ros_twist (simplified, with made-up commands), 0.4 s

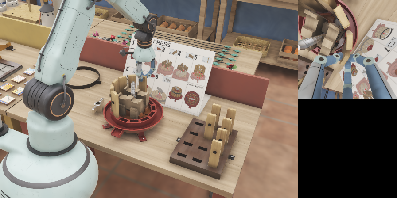R 459 -95 184, -1 1 -100, 100 -1 -1, 7, tips 0 -19 146, 7 5 144, -5 5 144. Base. Camera -660 -647 946, 74 35 -58, 44 -90 2

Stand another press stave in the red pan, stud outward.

twist: {linear: {x: -0.001, y: -0.001, z: -0.004}, angular: {x: 0.00, y: -0.01, z: 0.00}}
gripper: {position: 0.000}
thumb: {thumb_x: 0.000, thumb_y: -0.032, thumb_z: 0.022}
index: {index_x: 0.004, index_y: 0.026, index_z: 0.013}
middle: {middle_x: -0.008, middle_y: 0.026, middle_z: 0.015}
cmd_vel: {linear: {x: 0.000, y: 0.000}, angular: {z: 0.000}}
